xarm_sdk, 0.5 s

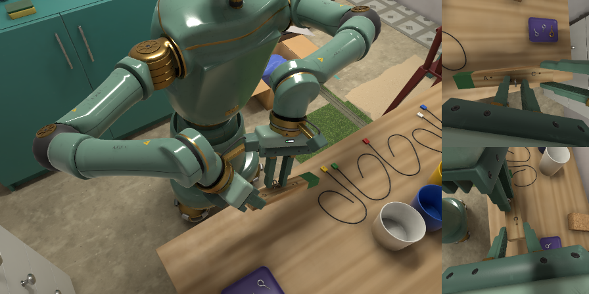R 554 -255 122, 25 51 -82, 96 0 29, 31. L 550 -189 118, 28 -31 -91, -40 -90 18, 22. Camera 763 -489 699, -48 36 -80, 59 81 0
right.set_servo_cartesian([554.1, -255.0, 122.1, 160.3, -29.5, 99.9])
right.set_gripper_position(242)
left.set_servo_cartesian([549.8, -188.6, 118.2, 168.8, -22.3, -19.7])
left.set_gripper_position(174)

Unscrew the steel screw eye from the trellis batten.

right.set_servo_cartesian([554.0, -254.9, 122.3, 160.3, -29.6, 99.9])
right.set_gripper_position(166)
left.set_servo_cartesian([549.5, -189.3, 118.9, 197.6, -17.7, -94.0])
